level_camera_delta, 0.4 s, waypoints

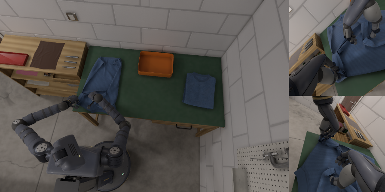R -453 1513 546, 0 100 0, -78 0 63, 45, tips 15 17 124, 21 77 125, 4 77 125, -13 77 122, -28 80 109. L -608 1527 528, 0 100 0, -20 0 -98, 0, tips 14 -39 125, 22 -52 126, 7 -52 126, -13 -47 121, -27 -49 109. Base. Camera 2361, 0 93 36, 100 0 0

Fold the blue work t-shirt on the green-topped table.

R506479506501504501499t500500500i500500500m500500500r500500500l500500500 L500500500t508455472i497527486m498515492r500500500 B500500500
